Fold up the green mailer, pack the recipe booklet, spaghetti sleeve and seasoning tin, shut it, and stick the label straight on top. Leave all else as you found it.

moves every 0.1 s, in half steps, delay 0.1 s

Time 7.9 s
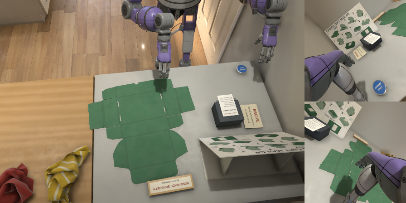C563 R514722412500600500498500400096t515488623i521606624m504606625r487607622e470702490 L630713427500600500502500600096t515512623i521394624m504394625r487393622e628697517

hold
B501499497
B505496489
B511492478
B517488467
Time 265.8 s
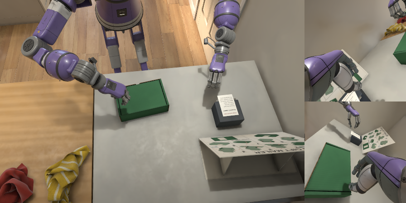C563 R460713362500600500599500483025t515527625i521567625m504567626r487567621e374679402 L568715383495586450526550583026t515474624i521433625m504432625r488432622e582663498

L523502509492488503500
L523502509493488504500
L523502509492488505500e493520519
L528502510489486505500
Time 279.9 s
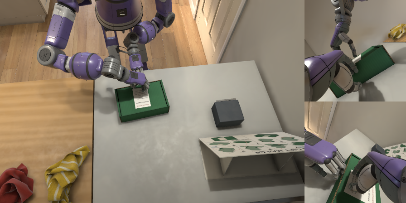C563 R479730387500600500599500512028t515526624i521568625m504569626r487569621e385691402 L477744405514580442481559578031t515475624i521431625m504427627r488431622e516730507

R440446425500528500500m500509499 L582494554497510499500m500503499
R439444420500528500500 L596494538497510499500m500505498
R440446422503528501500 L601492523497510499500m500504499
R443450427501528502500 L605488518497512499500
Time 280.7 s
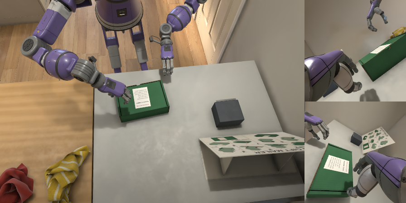C563 R460713364500600500598500482050t515514624i521579625m504579625r487580621e373680402 L520738415502577437498563577029t515475624i521431625m504431625r488431622e567692518

L561486499497512499500
hold
hold
L500500500
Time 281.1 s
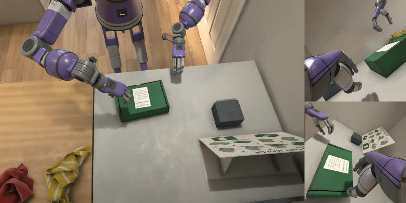C563 R460713364500600500598500482050t515514624i521579625m504579625r487580621e374680402 L527736415498577436502564577028t515475624i521431625m504431625r488431622e573682516

hold
hold
hold
hold
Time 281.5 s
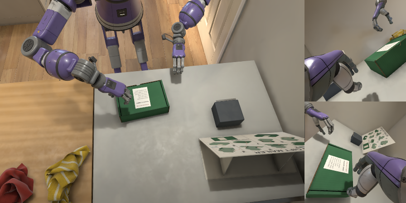C563 R460713364500600500598500482050t515514624i521579625m504579625r487580621e374680402 L527736415498577436502564577028t515475624i521431625m504431625r488431622e573682516

hold
hold
hold
hold
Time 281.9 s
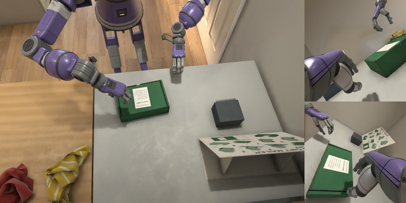C563 R460713364500600500598500482050t515514624i521579625m504579625r487580621e374680402 L527736415498577436502564577028t515475624i521431625m504431625r488431622e573682516

done
